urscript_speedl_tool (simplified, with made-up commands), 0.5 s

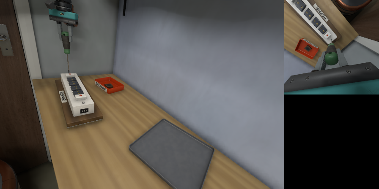R -372 119 709, 0 100 0, -99 0 -12, 33. Camera 389, 9 45 89, 98 -19 0

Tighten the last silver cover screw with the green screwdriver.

speedl(in_tool([0.003, -0.002, 0.002, 0.00, 0.01, -2.05]), a=5)
rq_move(200)
